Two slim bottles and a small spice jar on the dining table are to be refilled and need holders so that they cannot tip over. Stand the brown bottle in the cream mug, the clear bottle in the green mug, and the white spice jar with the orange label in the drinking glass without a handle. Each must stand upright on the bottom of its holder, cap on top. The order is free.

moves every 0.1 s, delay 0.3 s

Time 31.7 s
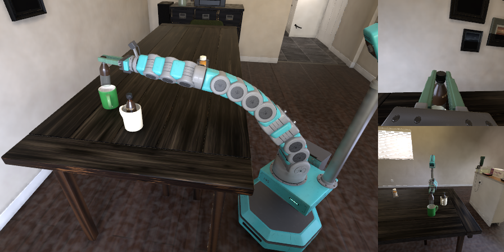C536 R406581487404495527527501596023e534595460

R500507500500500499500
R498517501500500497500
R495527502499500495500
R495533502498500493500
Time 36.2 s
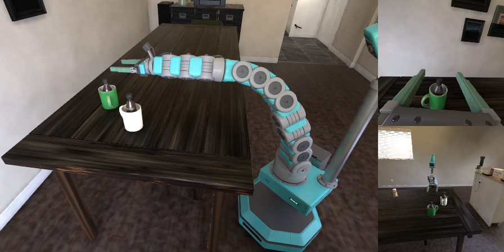C536 R423588482404509527527500596080e552584461

hold
hold
hold
hold
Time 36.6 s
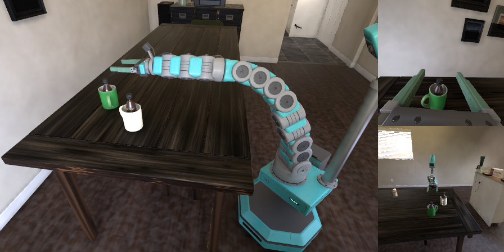C536 R423588482404509527527500596080e552584461

hold
hold
hold
hold
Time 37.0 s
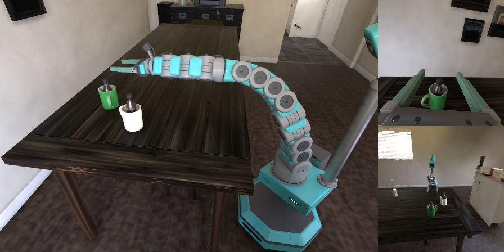C536 R423588482404509527527500596080e552584461

done
